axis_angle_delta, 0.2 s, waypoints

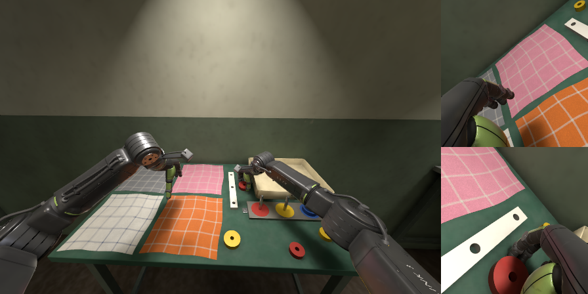R 700 -92 816, -1 1 -100, 94 35 0, 48, tips 15 14 124, 24 77 125, 6 78 125, -10 41 58, -21 40 53. L 535 190 952, 0 0 -100, -100 0 0, 96, tips 15 12 123, 21 -106 124, 4 -106 125, -13 -107 122, -28 -104 102. Base. Camera 116 4 1310, 90 3 -44, 4 -100 0

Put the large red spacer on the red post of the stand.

right position: -0.7 -0.2 6.3; rotation: 0.00 0.03 -1.00 5.4; gripper: 3.4; thumb: 0.1 2.1 -0.4; index: -0.1 -1.1 -0.2; middle: 0.0 -1.1 -0.3; ring: -0.1 0.2 -0.3; little: 0.0 0.1 -0.2
left position: 0.0 0.0 0.0; rotation: 0.51 -0.86 -0.09 0.1
base: 0.0 0.0 0.0
